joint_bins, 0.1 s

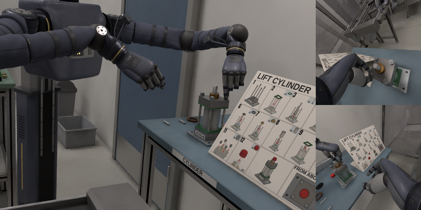R joints 77 55 -74 132 47 -59 110, 494 -64 205, 12 70 -71, 99 -17 0, 11, tips 15 28 124, 15 65 125, 6 43 74, -10 40 66, -21 39 60. L joints 83 39 -72 74 101 -71 -39, 632 162 167, 5 2 -100, -33 94 0, 1, tips 14 -35 124, 16 -58 126, 7 -44 65, -9 -40 58, -21 -40 53. Torso joints 678. Base. Camera 1055 -956 427, -51 82 -26, 84 54 9

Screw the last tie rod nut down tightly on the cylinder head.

128 128 128 128 128 128 128 31 128 128 128 128 128 128 128 128 128 128 128 128 128 128 128 130 113 130 99 138 99 81 0 128 128 128 128 128 128 128 128 128 128 128 128 128 128 128 128 128 128 128
